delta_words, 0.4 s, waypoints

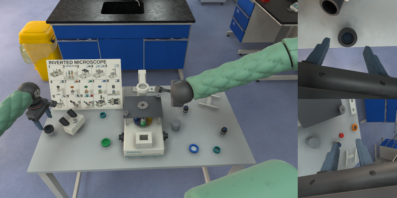R 125 670 705, -3 71 70, -3 -70 71, 35. L -516 840 668, 0 100 0, -21 0 -98, 70. Camera 950, 1 71 71, 100 -2 0

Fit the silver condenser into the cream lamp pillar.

R right 64 up 1 away 10 tipnear 25 tipright 1 open 4 L right 0
